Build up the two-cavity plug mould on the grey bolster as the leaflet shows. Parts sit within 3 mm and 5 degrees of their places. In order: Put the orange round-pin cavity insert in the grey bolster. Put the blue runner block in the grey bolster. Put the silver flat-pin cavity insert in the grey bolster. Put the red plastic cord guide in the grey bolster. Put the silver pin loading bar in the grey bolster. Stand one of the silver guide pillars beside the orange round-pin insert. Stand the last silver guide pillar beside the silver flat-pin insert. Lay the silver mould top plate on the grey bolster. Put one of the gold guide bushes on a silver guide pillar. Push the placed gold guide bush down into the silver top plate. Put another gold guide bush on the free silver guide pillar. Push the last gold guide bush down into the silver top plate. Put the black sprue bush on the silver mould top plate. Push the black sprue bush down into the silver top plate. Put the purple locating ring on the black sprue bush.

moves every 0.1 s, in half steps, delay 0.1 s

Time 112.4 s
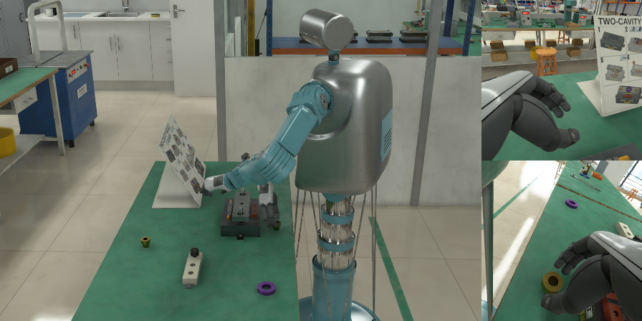C522 R528736690529595490469500405044t515517625i524576625m506576625e556679778 L475708694499573569600500501029t515475624i523432625m507431625e521642600

hold
hold
Rt500506500i500494500m500494500
Rt500512500i500488500m500488500
Rt500512500i500487500m500488500
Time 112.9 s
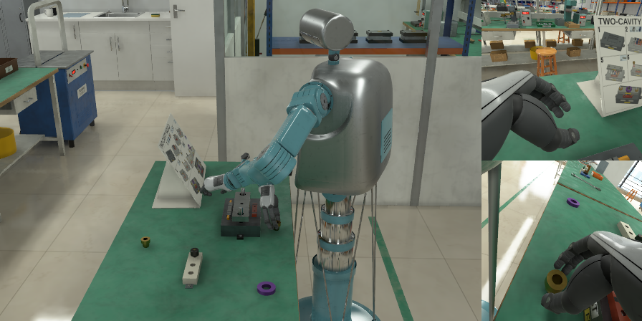C522 R529738690529595490469500405038t515520625i524573626m506573626e557679778 L475708694499573569600500501029t515475624i523432625m507431625e521642600

Rt500502499i500498499m500499499
Rt500506498i499499499m500498498
Rt501511497i499497499m500496498
Rt501513497i499494499m500494498
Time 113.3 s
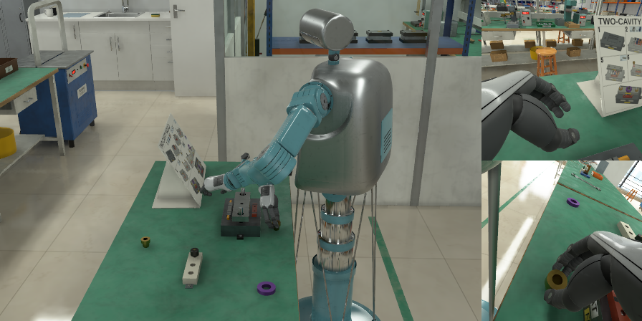C522 R529738690529595490469500405027t515526624i524567625m506568625e557679778 L475708694499573569600500501029t515475624i523432625m507431625e521642600

hold
R500494500i499493498m500493498
R500482500
R490462510500502500500t501512497e486484520
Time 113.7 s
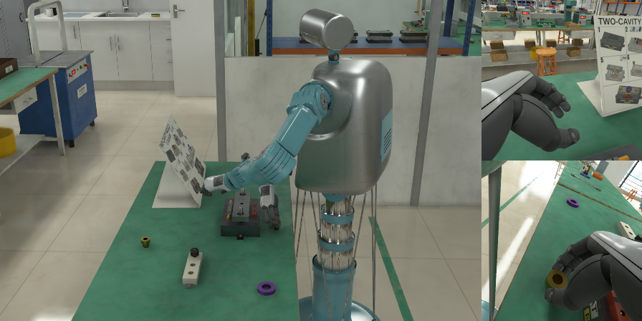C522 R529737690529595490469500405025t515527624i524566625m507567625e557679778 L475708694499573569600500501029t515475624i523432625m507431625e521642600

R473442529500508500500
R457428550500514500500
R446428563499516498500
R441432570499514498500
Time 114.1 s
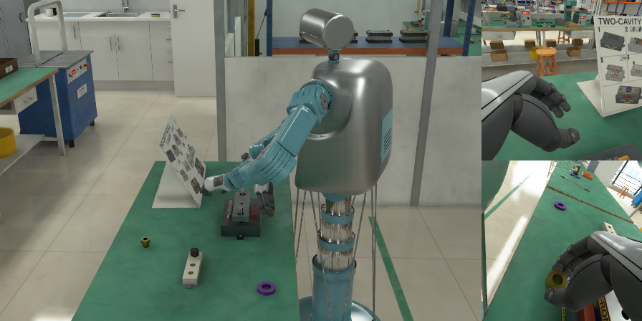C522 R523724697528595488462499407025t515527624i524566625m507567625e554676785 L475708694499573569600500501029t515475624i523432625m507431625e522642600

R439436574499514498500
R435442576502516499500
R433446577502516499500
R436458573500514500500
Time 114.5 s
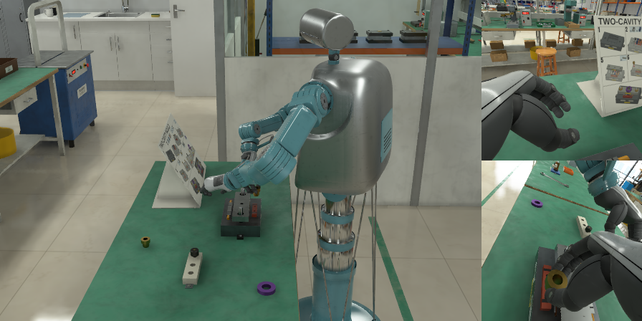C522 R509712712527595485452500412025t515527624i524566625m507567625e551669796 L475708694499573569600500501029t515475624i523432625m507431625e522642600

R441476570500514500500
R458496552500510500500
R480512525
R496516505
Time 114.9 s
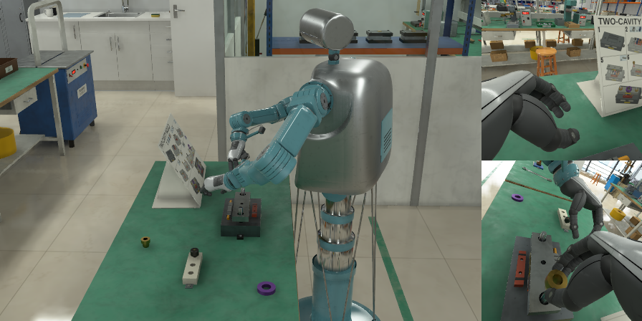C522 R499708725526595483445500416025t515527624i524566625m507567625e551665803 L475708694499573569600500501029t515475624i523432625m507431625e522642600

hold
hold
hold
R501502497502502503500
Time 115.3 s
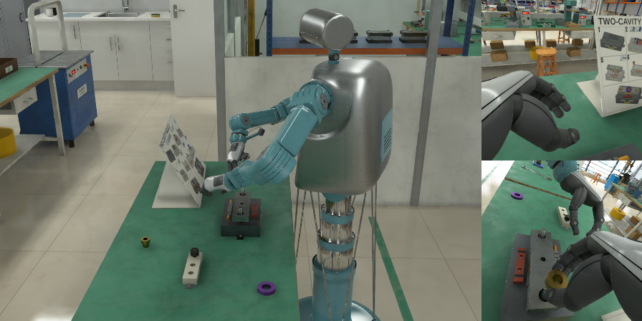C522 R499709725526595483445500416025t515527624i524566625m507567625e551666802 L475708694499573569600500501029t515475624i523432625m507431625e522642600

R502506496504502507500
R503510498
R502510499
R500512500
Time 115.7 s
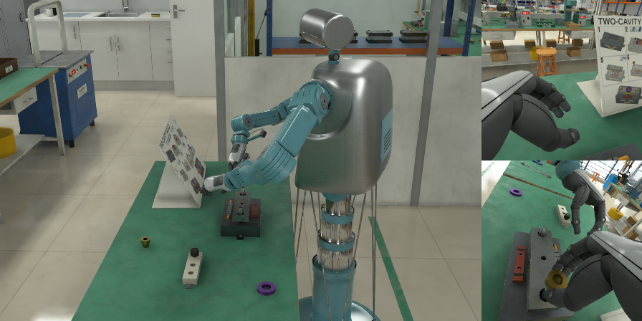C522 R499711725523596484445499417025t515527624i524566625m507567625e552666803 L475708694499573569600500501029t515475624i523432625m507431625e521642600

R500514500
R500516500
R500520500e500500500
R500522500e499502498
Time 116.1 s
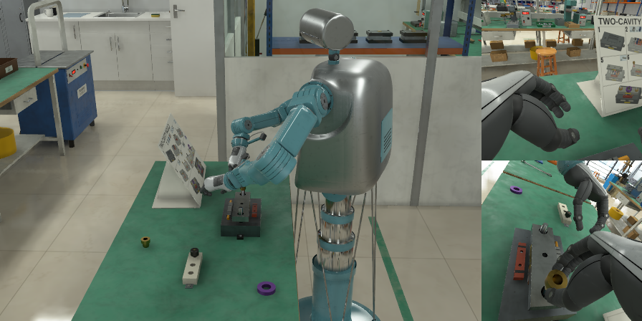C522 R499714725523596484445499417025t515527624i524566625m507567625e552667802 L475708694499573569600500501029t515475624i523432625m507431625e521642600

R500522500
R500520500
R500520500
R499518498
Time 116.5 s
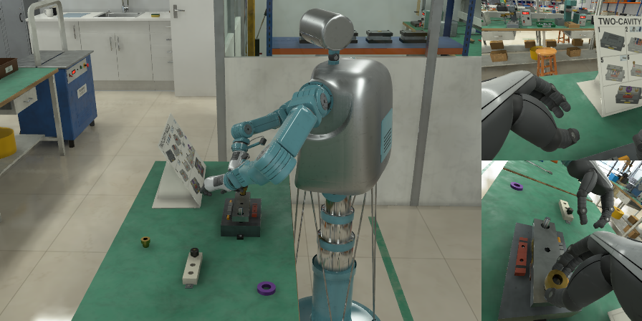C522 R499719725523596484445499417025t515527624i524566625m507567625e553668801 L475708694499573569600500501029t515475624i523432625m507431625e521642600

R499516498
hold
R501508502
hold
R501508502
hold
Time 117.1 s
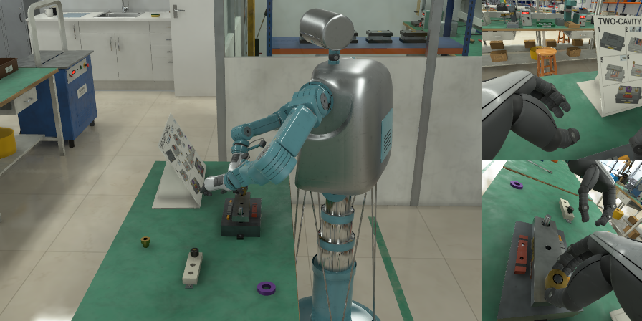C522 R499720724523596484445499417025t516526624i524566625m507567625e553669800 L475708694499573569600500501029t515475624i523432625m507431625e521642600

R501506502t500506499i500497500m500497500
R500500500t500499500i500499500m500499500
R499498498i500501500m500501500
Rt500499500i500502500m500502500
R502496499503500505500t500499500i500503500m500503500
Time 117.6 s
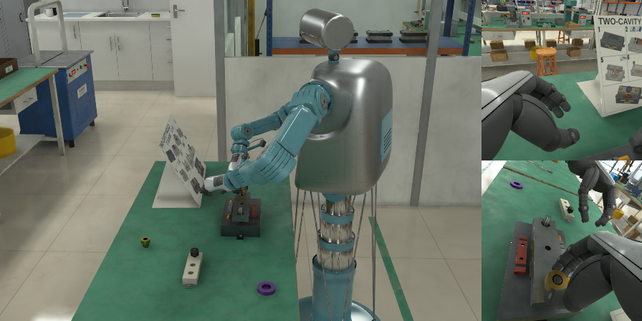C522 R499720724523596484445500417028t515524624i524567625m507567625e553669800 L475708694499573569600500501029t515475624i523432625m507431625e521642600

R503492498506500515500t500498500i500503500m500503500
R503488498509500520500t500495500i500505500m500505500
R503486498512500521500i500505500
R504484500515502522500t500497500
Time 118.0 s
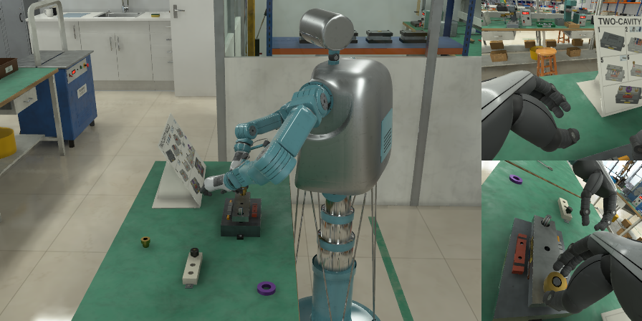C522 R499718724513599489445498417036t515521624i524572625m507572625e553669802 L475708694499573569600500501029t515475624i523432625m507431625e521642600

R506484499515502522500
R503488498510500517500
hold
hold
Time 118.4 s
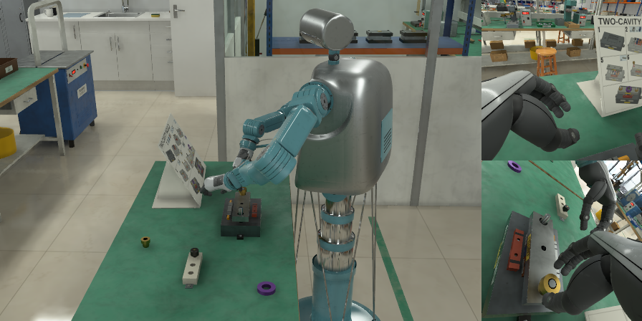C522 R499716724499600498444497417040t515519624i524574625m507574625e554668804 L475708694499573569600500501029t515475624i523432625m507431625e521642600

R500500500500500500500
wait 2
R501502502t500503500i500497500m499497500
R502502503t500505500i500495500m499495500
Rt500505500i500495500m500495500
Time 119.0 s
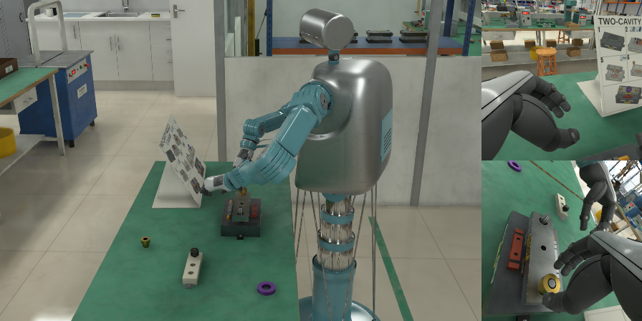C522 R499716724499600498444497417037t515521624i524573625m506572625e554668804 L475708694499573569600500501029t515475624i523432625m507431625e521642600

Rt500504500i500495500m500495500
Rt500504500i500495500m500495500
Rt500504500
R500508500t500504500
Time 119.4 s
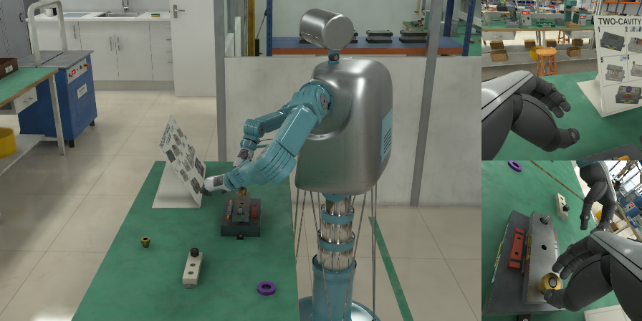C522 R499716724499600498444497417025t515526624i524566625m506566625e555669804 L475708694499573569600500501029t515475624i523432625m507431625e521642600

R500516500t500506499i499496499m500497499
R500520500t500501500i500499500m501500500
R502524503502500499500t500503499i500498500m500499500
R502528503t500505499m500498500
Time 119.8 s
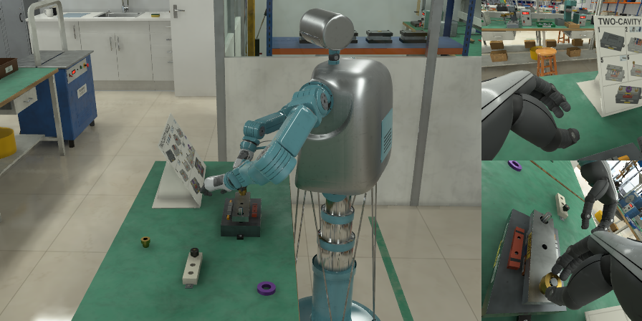C522 R499717724498600497445497417020t515529624i524563625m507564624e555669804 L476708694499573569600500501029t515475624i523432625m507431625e521642600

R502532503
R502534503i499499499
R503536505
hold
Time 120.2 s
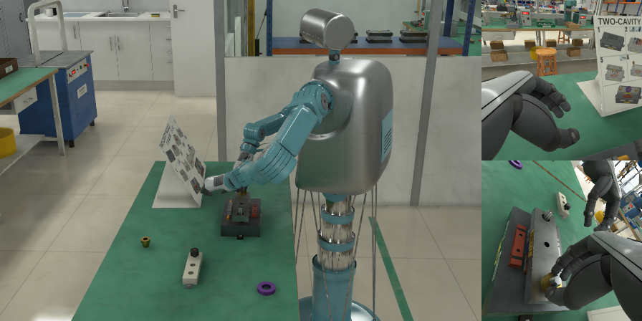C522 R499720724498600497445496417019t515529624i523562625m506563624e555670803 L476708694499573569600500501029t515475624i523432625m507431625e521642600

R505528504
hold
hold
R506530506503500501500
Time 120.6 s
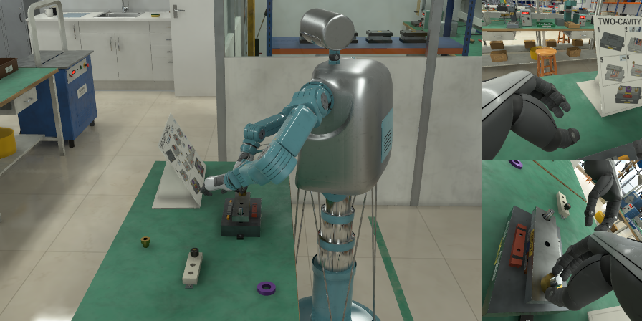C522 R499720724497600497445496417020t515528624i523562624m506563623e556670803 L476708694499573569600500501029t515475624i523432625m507431625e521642600

R507534505502500503500
R507534505501500502500
hold
hold
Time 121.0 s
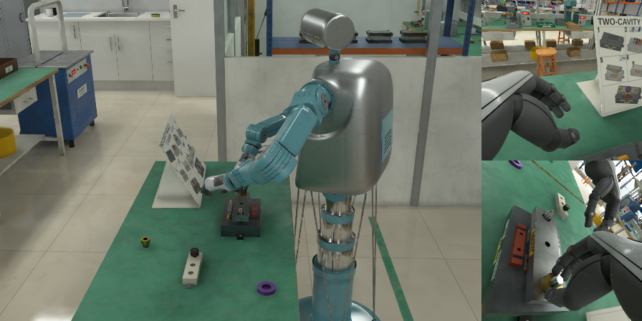C522 R499720724494600496445493417020t515527624i523562624m506562623e557671804 L476708694499573569600500501029t515475624i523432625m507431625e521642600

hold
R502512503505500493500
R500496504505500488500t500503499i501503501m500503502
R498494501t500496500i501508501m500508502
Rt500491501i501510501m500511502
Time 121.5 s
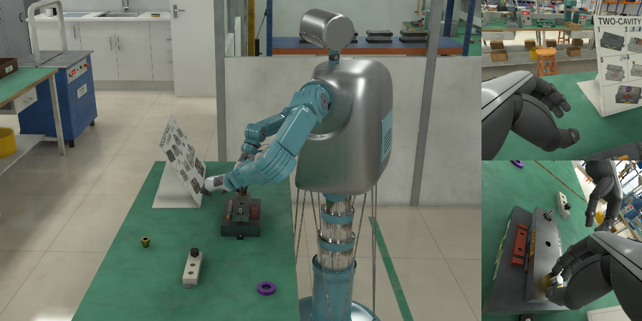C522 R499720724497600498445497417018t515529624i523563625m506563624e556670804 L475708694499573569600500501029t515475624i523432625m507431625e521642600

Rt500491501i500508500m500509501
hold
R500506500
R500514500
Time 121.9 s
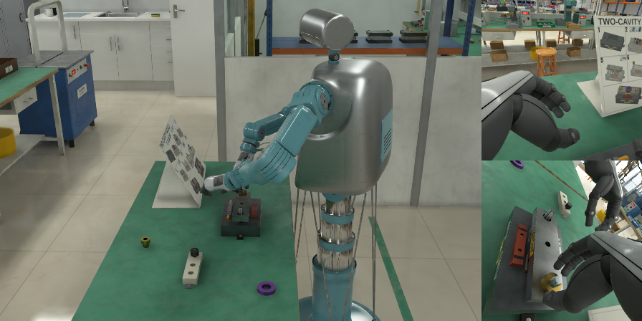C522 R499719724499600498445498417037t515521625i524573625m506574625e555670803 L475708694499573569600500501029t515475624i523432625m507431625e521642600

R500516500
R500512500
R500508500
hold
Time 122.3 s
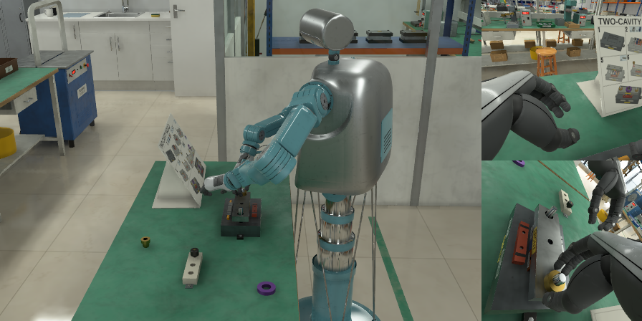C522 R499722724499600498445498417039t515520625i524573625m506574625e556671803 L475708694499573569600500501029t515475624i523432625m507431625e521642600

hold
Rt500505500i500498500m500497500
Rt500507500i500496500m500495500
hold
Rt500502500i500496500m500495500
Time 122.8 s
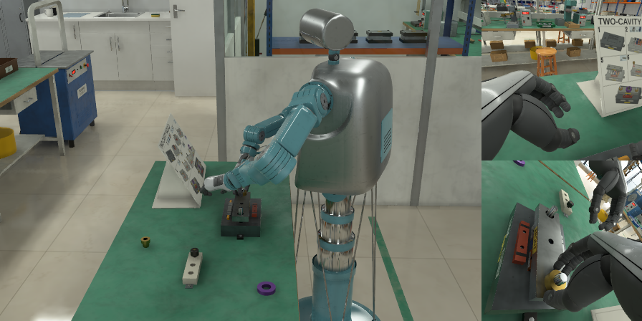C522 R499722724499600498445498417032t515524625i524571625m506571625e556671803 L475708694499573569600500501029t515475624i523432625m507431625e521642600

Rt500500499i500496500m500495500
Ri500496500m501500500
Rt500504499i500501500m500500499
Rt501507499i500501500m500499499
hold
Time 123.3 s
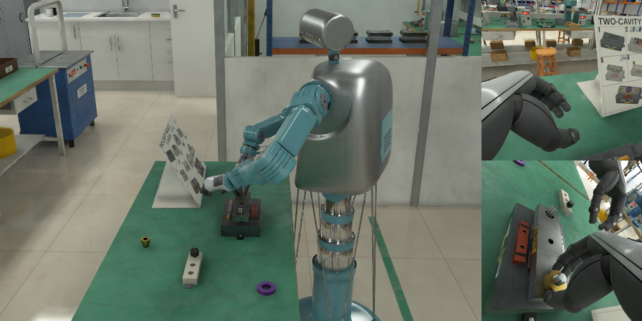C522 R499722724499600498445498417030t515523624i524567625m507568625e556671803 L475708694499573569600500501029t515475624i523432625m507431625e521642600

R500498500t501505500m500498500
hold
R499494498
Rt501504499
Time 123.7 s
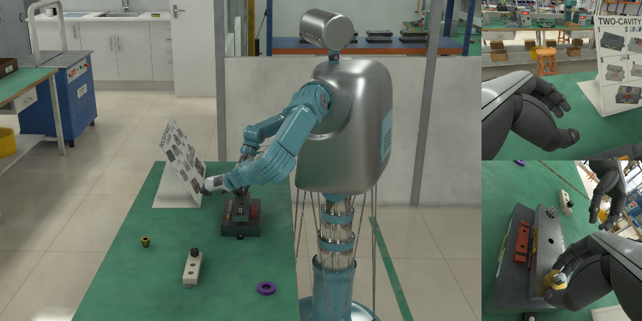C522 R499722724499600498445498417029t515525625i524569625m507569625e556671803 L475708694499573569600500501029t515475624i523432625m507431625e521642600

R499494498
Rt500504499i500498500m500498500
R500498500
Rm500498499
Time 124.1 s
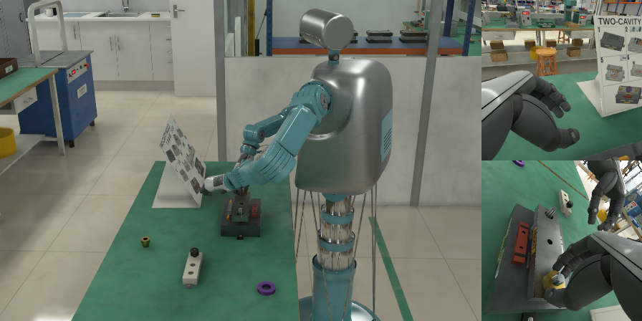C522 R499721724499600498445498417027t515526624i524568625m506568626e556670803 L475708694499573569600500501029t515475624i523432625m507431625e521642600

hold
Rt500502500i500499500m500499500 L488498491498494501500t500506501i500494501m500494500
R500498500t501500500i500501500m500500501 L465492474496486500500t500508501i500492501m500492500
R500496500t500499500m500501500 L441494458493478499500t500506500i500493500
Rt500498500i500502500m500502500 L424504447490472499500
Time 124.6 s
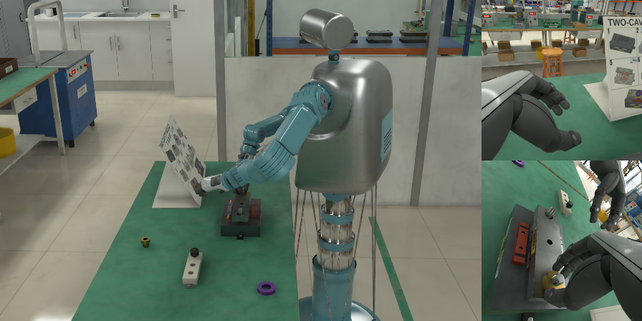C522 R499721724499600498445498417028t516525625i524569626m506568626e556670803 L470707691495574567600500507041t515481625i523426626m507425625e521641599

R500490500t500498500i500503500m500503500 L418516441490470499500
R500476500t500497500i500503500m500503500 L415522440490468499500
R508458514t500493500i500506500m500507500 L416526442491468496500
R522444538e506474547 L417530444491468496500
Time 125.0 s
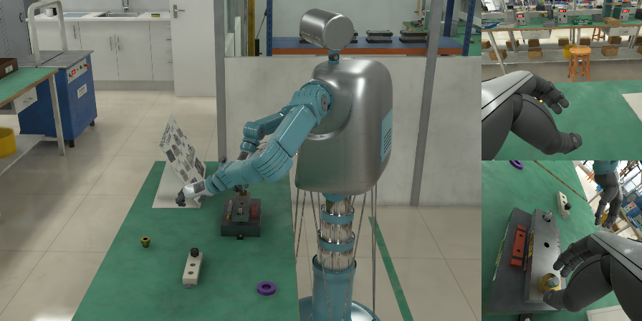C522 R499717724499600498445498417034t515523625i524572626m507572626e555670804 L453711678482579559596500529044t515482624i523424625m507424625e519642600

R537444564 L418532445489470497500
R549460585 L419532447489470497500
R556478595 L419536447491468496500e479544535
R559492600 L417540448491468496500
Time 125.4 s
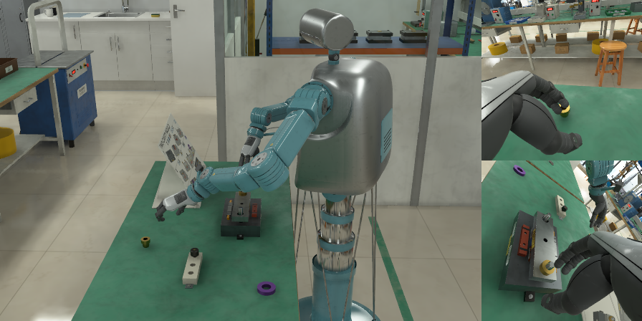C522 R508707739498600498445497417044t515517625i524576626m507577626e561665817 L435718666473583549587500549044t515482624i523424625m507423625e517650605

R559502600 L425542458493470495500
R559510600 L441544469493476495500
R558520598 L461534481494484497500
R554532596 L482516492497492499500
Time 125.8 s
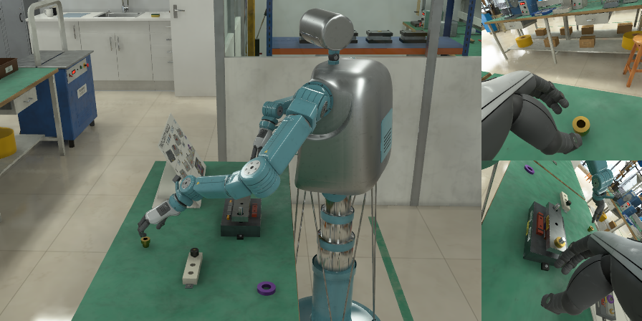C522 R520708760498600498445497417044t515517625i524576626m507577626e579660833 L420727658468586539576499565044t515482624i523424625m507423625e512660615

R547544582
R535554558
R520548535
R508526514
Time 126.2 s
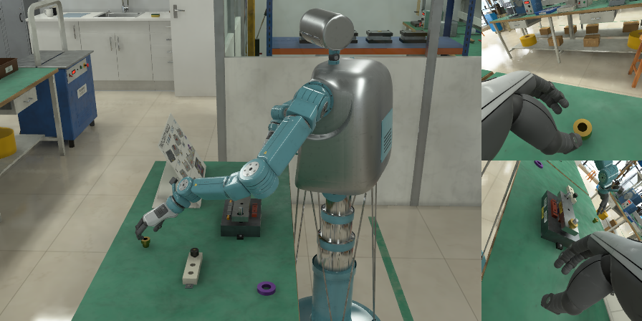C522 R528716774498600498445497417044t515517625i524576626m507577626e595655840 L419728657467587538575500566044t515482624i523424625m507423625e511662617

R502506503
hold
hold
L493522508
L485542518
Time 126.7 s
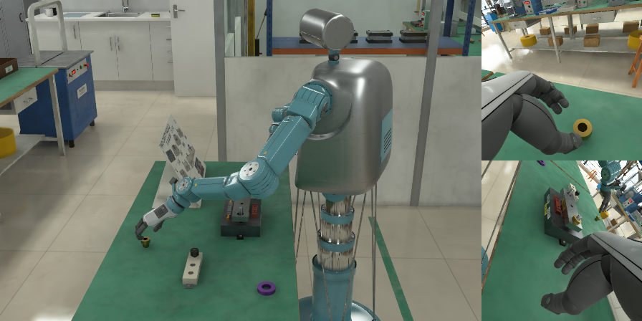C522 R530719776499600498445498417044t515517625i524576626m507577626e597655840 L419728657467587538575500566044t515482624i523424625m507423625e511662617

L482548522
L483540519498498501500
L491526512
hold
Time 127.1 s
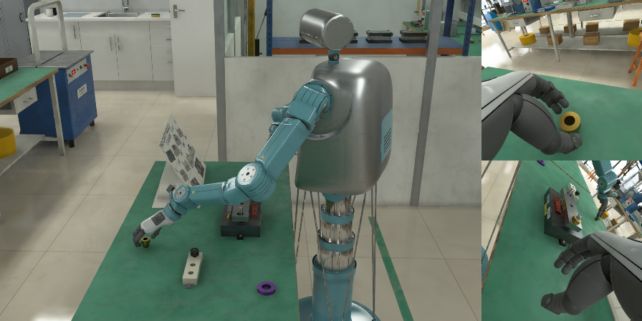C522 R530719776499600498445498417044t515517625i524576626m507577626e597655840 L416737661467587537574500567044t515482624i523424625m507423625e509668625

hold
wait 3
L501500497
hold
hold
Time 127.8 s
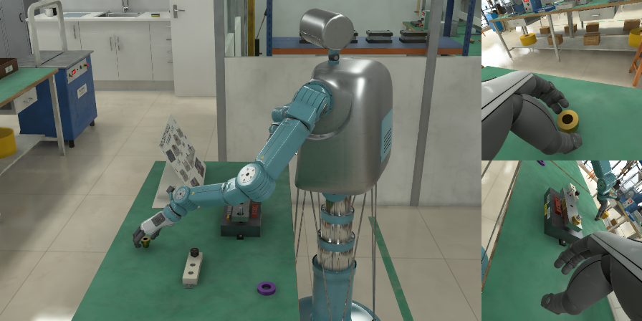C522 R530719776499600498445498417044t515517625i524576626m507577626e597655840 L416738661466587537574500567044t515482624i523424625m507423625e509669627

hold
Lt500494500i500505500m500506500
Lt500488500i500511500m500512500
Lt500488500i500511500m500512500
Lt500499500i500502500m500501500
Lt500498499m500499499
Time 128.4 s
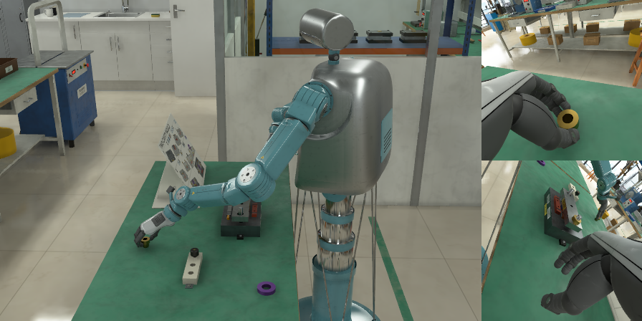C522 R530719776499600498445498417044t515517625i524576626m507577626e597655840 L416738661466587537574500567027t515474625i524432626m507433626e509669627

Lt501492497i500501499m500502498
Lt501489497i499504499m499505498
hold
L500492500t500490498i499507499m500507498
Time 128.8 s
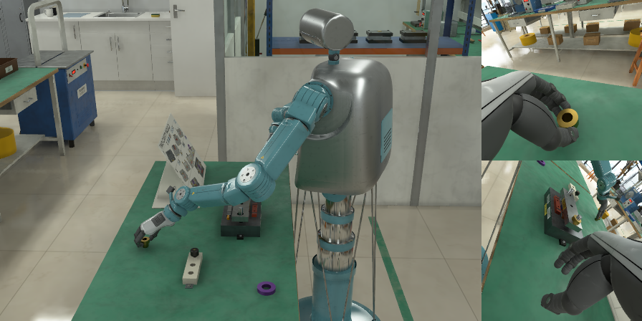C522 R530719776499600498445498417044t515517625i524576626m507577626e597655840 L416738661466587537574500567026t516472624i524431625m506432625e509669627

L500482500
L506464503
L520448511t501488497e503474468
L535438521e508470461
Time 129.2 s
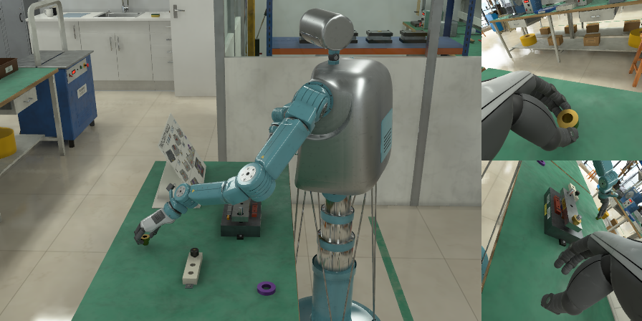C522 R529719776499600498445498417044t515517625i524576626m507577626e597655840 L416734662466587537574500567025t515473624i523432625m507433625e509668625

L549438530e510472462
L559446535
L565454537
L561472534
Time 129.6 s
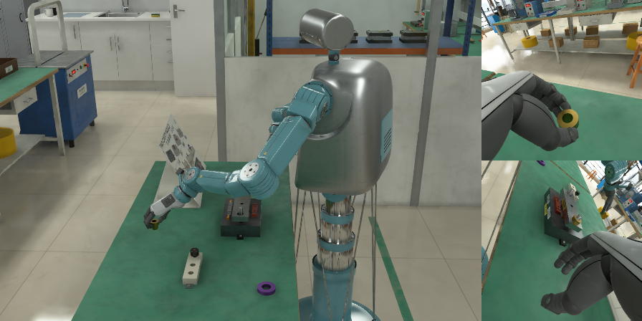C522 R530719776499600498445498417044t515517625i524576626m507577626e597655840 L426722667466587537574501567025t515473624i523432625m507433625e511662617

L548494528
L530508520
hold
L504502502
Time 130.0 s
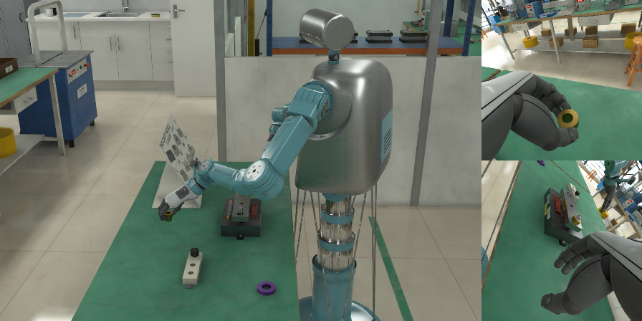C522 R530719776499600498445498417044t515517625i524576626m507577626e597655840 L436719673466587537574501567025t515473624i523432625m507433625e514663615

hold
hold
B500499501
B497494509
B492485524
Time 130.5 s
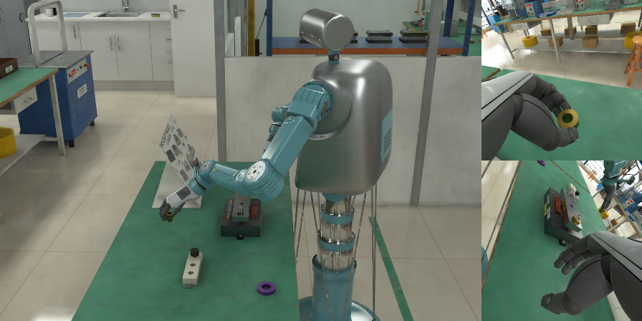C522 R529719776499600498445498416044t515517625i524576626m507577626e597655840 L436719673466587537574500567025t515473624i523432625m507433625e515663615

B487475540
B483466553
B481459563
B480456568
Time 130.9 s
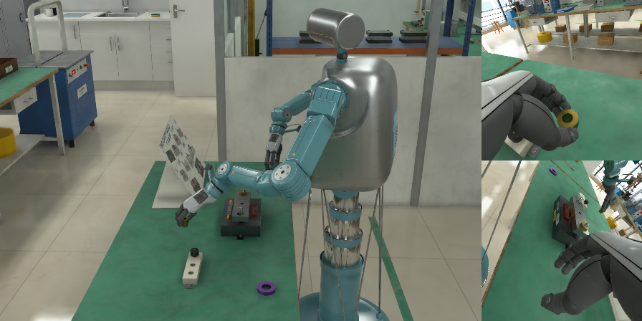C522 R532719776499600498454498411044t515517625i524576626m507577626e592655847 L450719663463587533567500575025t515473624i523432625m507433625e534663615

B480456567
B481460561
B484467552
B488476539
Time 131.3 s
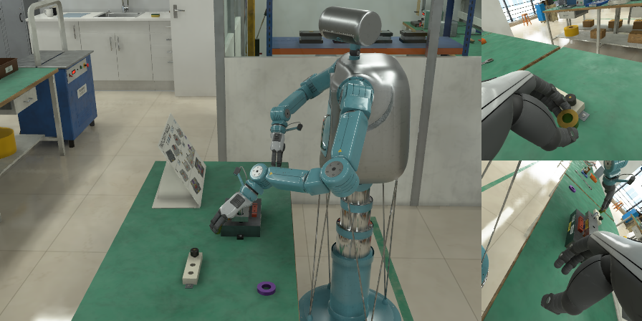C522 R537719777499600498475498403044t515517625i524576626m507577626e580655859 L482719650456587524549500587025t515473624i523432625m507433625e570663620

B493486523
hold
hold
hold
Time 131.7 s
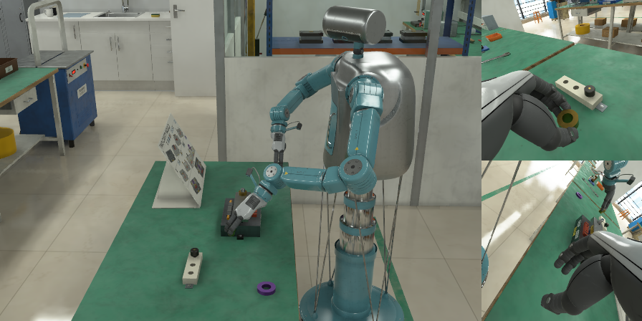C522 R538719778499600498481498402044t515517625i524576626m507577626e575655863 L490719647455587521543500590025t515473624i523432625m507433625e585663623

hold
hold
hold
hold
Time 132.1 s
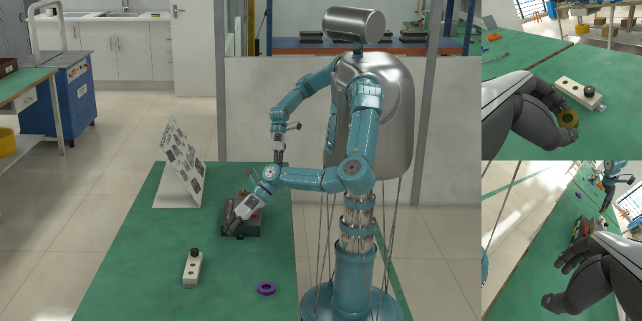C522 R538719777500600498480498402044t515517625i524576626m507577626e575655863 L490719647455587521544500590025t515473624i523432625m507433625e584663623

L505476525500502500500
L512452553500506500500
L518444580499508503500
L521454594499510503500
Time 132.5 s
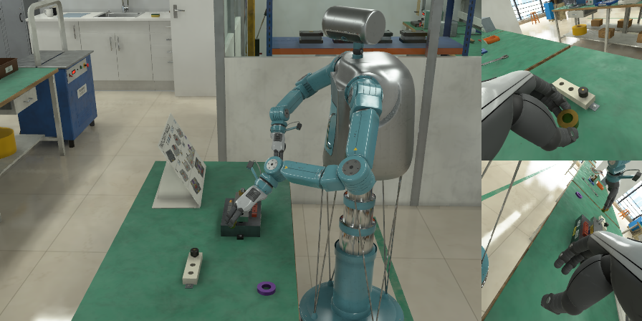C522 R538719777500600498480498402044t515517625i524576626m507577626e575655863 L491713654455587522546501589025t515473624i523432625m507433625e583663623

L523464604501510502500e478532531
L524474606500510500500e473536541
L521494597500508500500e477540545
L517512578501508502500
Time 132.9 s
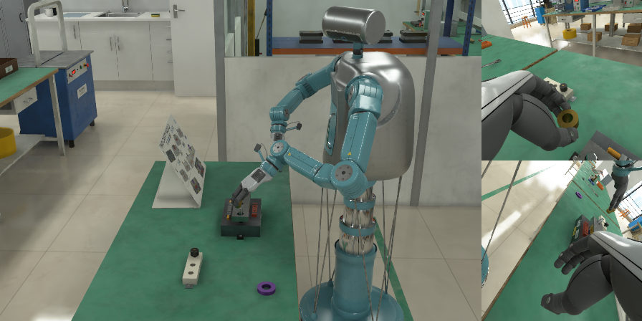C522 R537719777500600498480498402044t515517625i524576626m507577626e575655863 L496706676456586525552502586025t515473624i523432625m507433625e580669629

L510520545
L504520516
hold
hold
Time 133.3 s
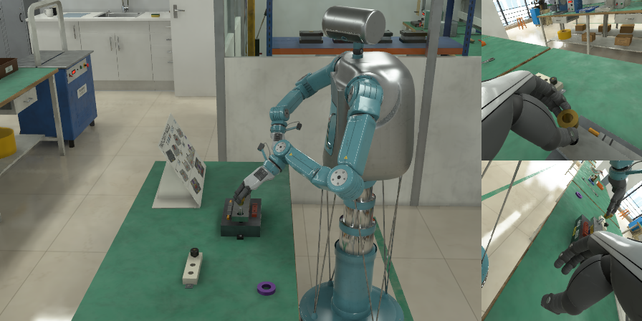C522 R538719777500600498480498402044t515517625i524576626m507577626e575655863 L498710684456586527554502584025t515473624i523432625m507433625e578675636

L500500500
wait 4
L498500501
hold
Lt502489497i500506498
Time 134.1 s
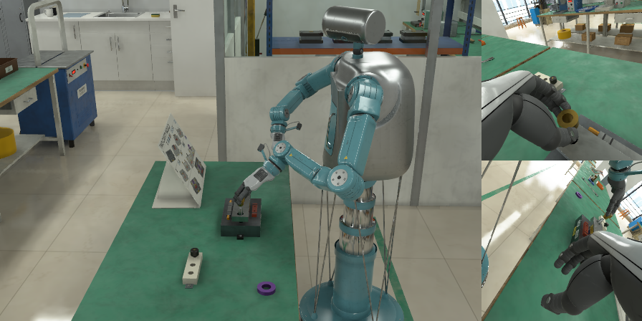C522 R538719777500600498480498402044t515517625i524576626m507577626e575655863 L498710684456586527554501584025t515473624i523432625m507433625e579675636

hold
hold
L502504499
L502508499499500498500
